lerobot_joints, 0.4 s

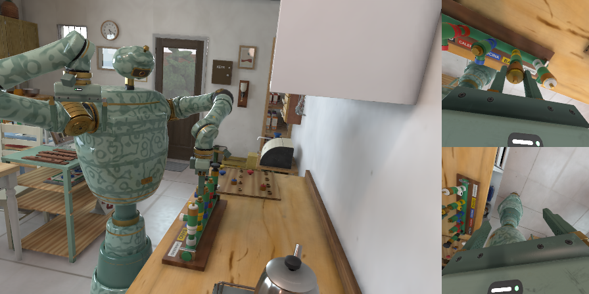R joints 150 75 -102 127 -115 153 -156, 252 -332 442, 0 0 -100, -50 -87 0, 110. L joints 111 5 -114 85 135 -83 132, 449 -11 216, 0 1 -100, 59 -81 0, 35. Torso joints 446. Base. Camera 999 -735 619, -53 80 -26, 82 57 8
{"right_j1.pos": 150.4, "right_j2.pos": 75.3, "right_j3.pos": -102.3, "right_j4.pos": 126.8, "right_j5.pos": -115.1, "right_j6.pos": 153.4, "right_j7.pos": -156.1, "right_grip.pos": 100, "left_j1.pos": 111.0, "left_j2.pos": 4.9, "left_j3.pos": -114.4, "left_j4.pos": 85.1, "left_j5.pos": 135.1, "left_j6.pos": -83.5, "left_j7.pos": 132.4, "left_grip.pos": 32, "t1.pos": 445.7, "forward.pos": 0.0, "left.pos": 0.0, "turn_left.pos": 0.0}

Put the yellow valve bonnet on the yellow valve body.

{"right_j1.pos": 150.4, "right_j2.pos": 75.5, "right_j3.pos": -102.3, "right_j4.pos": 126.8, "right_j5.pos": -115.1, "right_j6.pos": 153.4, "right_j7.pos": -156.2, "right_grip.pos": 100, "left_j1.pos": 110.7, "left_j2.pos": 4.5, "left_j3.pos": -114.3, "left_j4.pos": 84.7, "left_j5.pos": 134.8, "left_j6.pos": -82.9, "left_j7.pos": 132.8, "left_grip.pos": 23, "t1.pos": 445.7, "forward.pos": -0.1, "left.pos": 0.1, "turn_left.pos": 0.0}
